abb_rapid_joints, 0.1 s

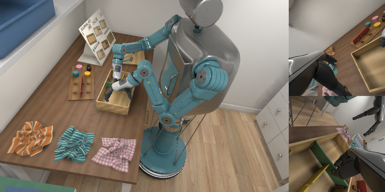R joints 28 38 -36 113 62 -73 -43, 405 -141 62, 12 -5 -99, 11 99 -3, 0, tips 14 39 124, 20 54 125, 3 51 124. L joints 19 -8 -28 134 -19 -115 16, 401 92 179, -1 0 -100, -100 0 1, 96, tips 15 12 123, 21 -106 124, 4 -106 125. Torso joints 336. Base. Camera 465 742 853, -20 -69 -70, -98 15 14
T_ROB_R: MoveAbsJ [27.6,37.7,-36.3,112.5,62.1,-73.0,-43.0], vmax, fine, tool0;
T_ROB_R: g_MoveTo 0.0;
T_ROB_R: Set_thumb [13.8,38.9,124.5];
T_ROB_R: Set_index [19.9,53.7,125.0];
T_ROB_R: Set_middle [2.9,50.8,124.1];
T_ROB_L: MoveAbsJ [19.5,-7.5,-28.1,133.5,-18.7,-115.1,15.7], vmax, fine, tool0;
T_ROB_L: g_MoveTo 96.0;
T_ROB_L: Set_thumb [15.2,12.0,123.1];
T_ROB_L: Set_index [21.2,-105.7,124.2];
T_ROB_L: Set_middle [4.1,-106.2,125.3];
Set_torso [335.9];
Set_base [0.0,0.0,0.0];

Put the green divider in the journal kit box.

T_ROB_R: MoveAbsJ [27.2,37.6,-36.5,111.9,61.8,-72.4,-43.7], vmax, fine, tool0;
T_ROB_R: Set_thumb [11.1,57.0,117.4];
T_ROB_R: Set_index [19.8,44.7,121.6];
T_ROB_R: Set_middle [4.6,41.5,118.7];
